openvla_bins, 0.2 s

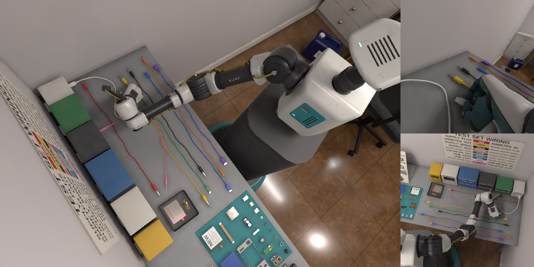R -349 -183 1175, -52 4 85, 50 -79 35, 0, tips 18 36 106, 18 58 108, 6 43 72, -10 40 66, -21 39 59. Base. Camera 1118, 18 -29 -94

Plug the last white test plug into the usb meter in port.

126 130 126 128 128 128 22 128 124 129 127 131 128 128 128 129 128 128 128 128 128 128 128 128 128
